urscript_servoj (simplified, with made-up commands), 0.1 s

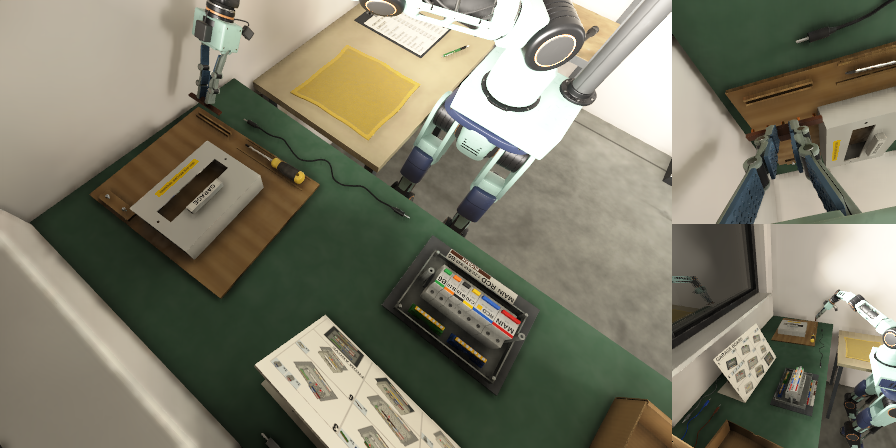R joints 52 76 -40 34 75 73 -87, 508 -612 116, 57 4 -82, -7 100 0, 17. Torso joints 410. Base. Camera 830 46 755, -36 -23 -91, -63 77 6
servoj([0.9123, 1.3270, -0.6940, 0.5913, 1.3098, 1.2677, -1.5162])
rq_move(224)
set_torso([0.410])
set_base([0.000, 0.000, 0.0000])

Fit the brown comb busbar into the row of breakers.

servoj([0.8555, 1.2132, -0.7071, 0.7128, 1.2739, 1.2684, -1.5270])
rq_move(255)
set_base([0.000, 0.000, -0.0002])
